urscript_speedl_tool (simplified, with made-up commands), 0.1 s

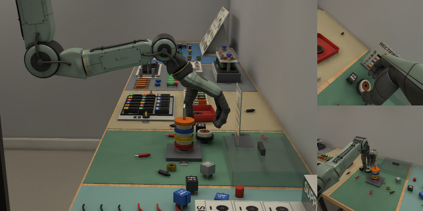R 138 445 1325, 1 100 0, 100 -1 8, 53, tips 20 20 149, 27 92 150, 5 92 150, -16 93 146. Camera 515, 0 29 96, 100 0 0

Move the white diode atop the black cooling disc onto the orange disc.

speedl(in_tool([0.001, 0.000, 0.080, 0.00, 0.00, 0.00]), a=5)
rq_move(138)
set_thumb([0.000, 0.000, 0.000])
set_index([0.000, 0.000, 0.000])
set_middle([0.000, 0.000, 0.000])
set_ring([0.000, 0.000, 0.000])
